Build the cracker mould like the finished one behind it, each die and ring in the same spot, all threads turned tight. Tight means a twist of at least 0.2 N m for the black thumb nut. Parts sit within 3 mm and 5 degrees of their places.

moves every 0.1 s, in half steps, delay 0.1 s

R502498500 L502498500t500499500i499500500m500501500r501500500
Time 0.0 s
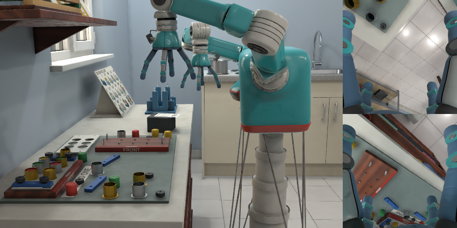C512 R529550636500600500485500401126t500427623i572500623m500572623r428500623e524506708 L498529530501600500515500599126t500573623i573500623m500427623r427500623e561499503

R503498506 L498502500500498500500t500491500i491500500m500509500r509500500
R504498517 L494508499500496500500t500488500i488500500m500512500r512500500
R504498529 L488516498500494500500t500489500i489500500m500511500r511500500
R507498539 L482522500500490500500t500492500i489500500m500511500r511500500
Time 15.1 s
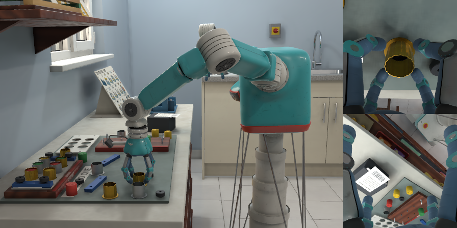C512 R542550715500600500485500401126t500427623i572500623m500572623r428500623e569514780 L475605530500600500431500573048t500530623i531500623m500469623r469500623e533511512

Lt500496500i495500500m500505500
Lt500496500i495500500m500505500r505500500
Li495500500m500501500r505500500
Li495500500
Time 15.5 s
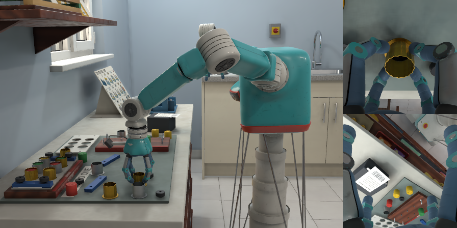C512 R542550715500600500485500401126t500427623i572500623m500572623r428500623e569514780 L475605530500600500431500573035t500524623i525500623m500475623r475500623e533511513

Lt500497499i494500498m500508497r506500498
Lt500492496i487500494m500516493r512500494
Lt500488494i482500491m500521490r518500491
Lm500519491r517500492
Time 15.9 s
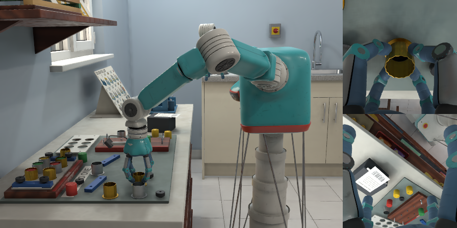C512 R541550715500600500485500401126t500427623i572500623m500572623r428500623e569514780 L475605530500600500431500573032t500523622i523500622m500477622r477500622e533511513

L502494500m500518492r516500493
L502490500i484500493
L502480500
L502466500
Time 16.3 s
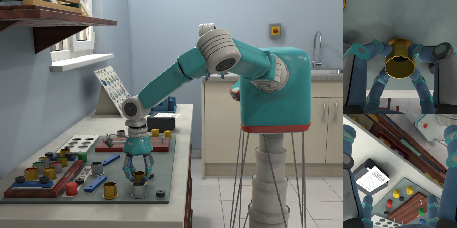C512 R541550715500600500485500401126t500427623i572500623m500572623r428500623e569514780 L476603530500600500431500573032t500522622i523500622m500477622r477500622e533510512

L501446510
L500424530
L500426561
L500456595
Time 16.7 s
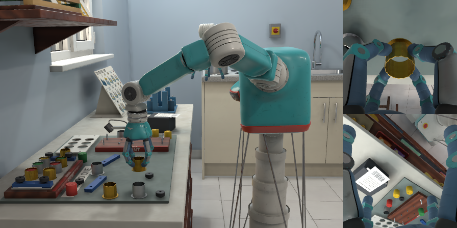C512 R542550715500600500485500401126t500427623i572500623m500572623r428500623e569514780 L475590537499600500431499573032t500522622i523500622m500477622r477500622e536506512

L499484617
L498494623e445484551
L498496625e442484561
L500496625e441490567
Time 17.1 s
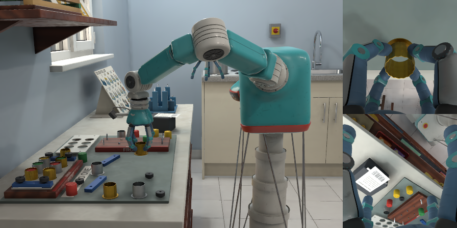C512 R541550715500600500485500401126t500427623i572500623m500572623r428500623e569513780 L475588562500600500432500573032t500522622i523500622m500477622r477500622e525502522

L500498623e442494573
L499498621e446494578
L498498623e449498582
L500496625e452502589
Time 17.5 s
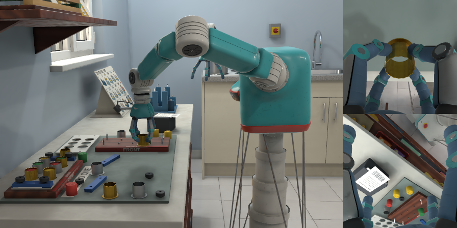C512 R541550715500600500485500401126t500427623i572500623m500572623r428500623e569513780 L474589589500600500431500573032t500522622i523500622m500477622r477500622e514501539

L500496623500502500500e458504593
L499496621e463506596
L500498611e472510589
L502500597502500500500e480512578
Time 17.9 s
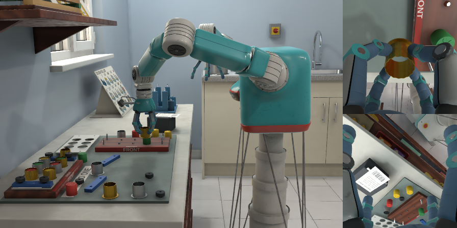C512 R541550715500600500485500401126t500427623i572500623m500572623r428500623e569513780 L474589615500600499432500573032t500522622i523500622m500477622r477500622e506502559

L501504573e486512563
L500504550
L500506528
L501502510
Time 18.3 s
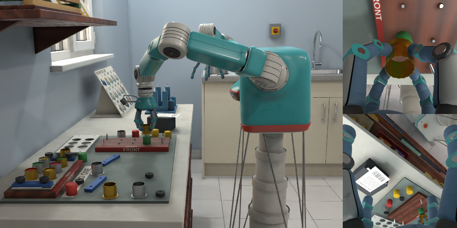C512 R541550715500600500485500401126t500427623i572500623m500572623r428500623e569513780 L474590627500600500432500573032t500522622i523500622m500477622r477500622e504505570

hold
hold
hold
L502514498
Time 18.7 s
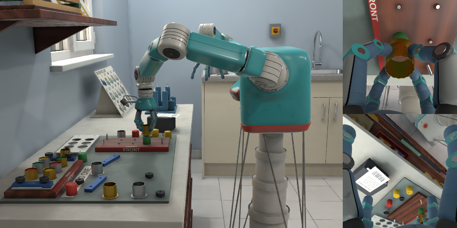C512 R541550715500600500485500401126t500427623i572500623m500572623r428500623e569513780 L474590627500600500432500573032t500522622i523500622m500477622r477500622e504505570

L502530498
L502538498
L502534500
L502528500
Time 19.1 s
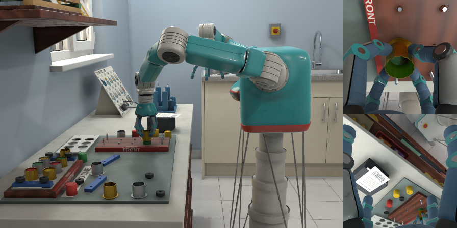C512 R541550715500600500485500401126t500427623i572500623m500572623r428500623e569513780 L474598627500600500432500573032t500522622i523500622m500477622r477500622e502509571

L502518500
L502508498
hold
hold
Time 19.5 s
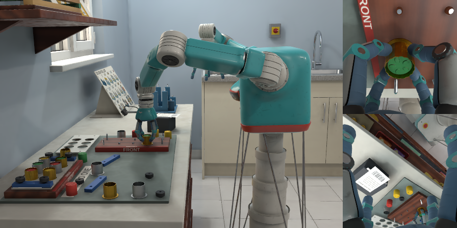C512 R542550715500600500485500401126t500427623i572500623m500572623r428500623e569513780 L474601627500600500432500573032t500522622i523500622m500477622r477500622e502511571

L500500500
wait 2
L502490498
L502476498
L502464500
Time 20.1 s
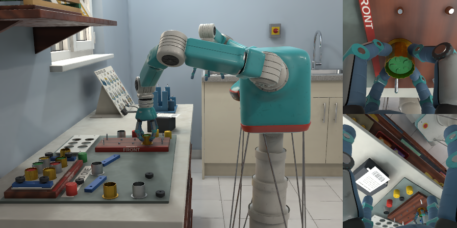C512 R541550715500600500485500401126t500427623i572500623m500572623r428500623e569513780 L474599627500600500432500573032t500522622i523500622m500477622r477500622e502509571

L502460500
L502462500
L502468500
L502478500
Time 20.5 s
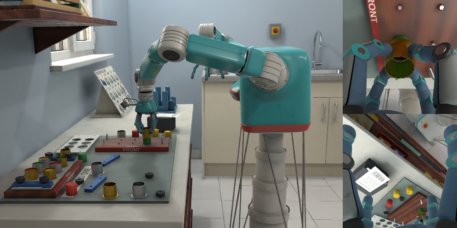C512 R541550715500600500485500401126t500427623i572500623m500572623r428500623e569513780 L474592627500600500432500573032t500522622i523500622m500477622r477500622e503506569

L502488500
hold
hold
L502510500
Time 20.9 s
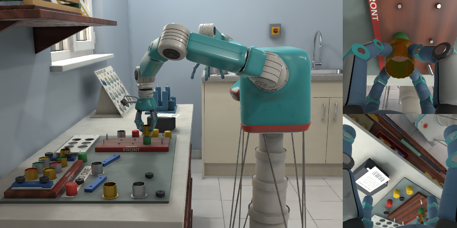C512 R541550715500600500485500401126t500427623i572500623m500572623r428500623e569513780 L474591627500600500432500573032t500522622i523500622m500477622r477500622e504505569

L504522501
L504530499
L502530498
L502528500
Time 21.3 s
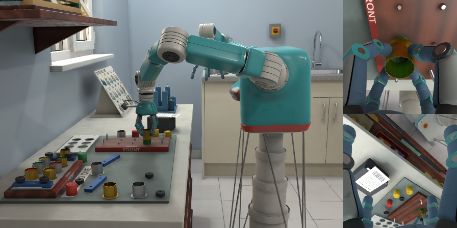C512 R541550715500600500485500401126t500427623i572500623m500572623r428500623e569513780 L474598627500600500432500573032t500522622i523500622m500477622r477500622e503508570

L502524500
L502518500
L502512500
hold
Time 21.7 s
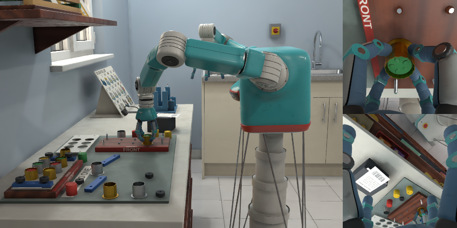C512 R542550715500600500485500401126t500427623i572500623m500572623r428500623e569513780 L474601627500600500432500573032t500522622i523500622m500477622r477500622e502511571

L502504498
Lt500488495m499518492r515501494
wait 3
L502502498
L502500500
L504500499
L504498499
L502496496
L502496498
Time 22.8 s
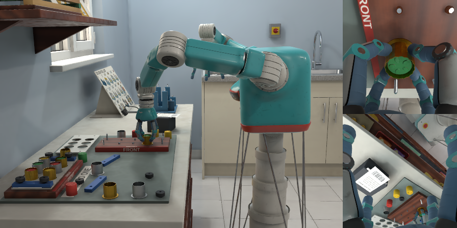C512 R541550715500600500485500401126t500427623i572500623m500572623r428500623e569513780 L474601627500600500432500573032t500523622i523500622m500477622r477500622e502511571

L502494498
L500494500
L500496500
L500500500
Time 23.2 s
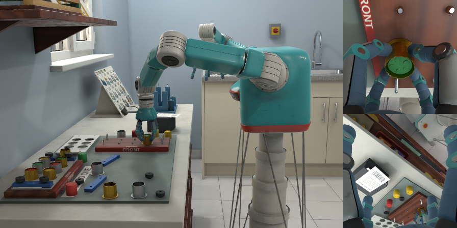C512 R541550715500600500485500401126t500427623i572500623m500572623r428500623e569513780 L474600627500600500432500573032t500522622i523500622m500477622r477500622e502511571

L500502500
L500502500
L502502500
hold
L502500502
L501498504
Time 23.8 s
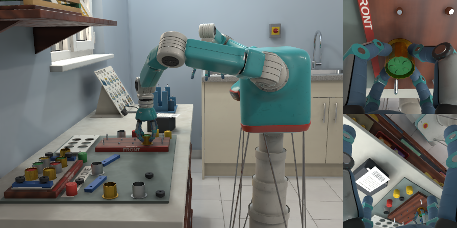C512 R542550715500600500485500401126t500427623i572500623m500572623r428500623e569513780 L474601627500600500432500573032t500522622i523500622m500477622r477500622e502511571

L502498502
L504496501
L506496501
L504496502
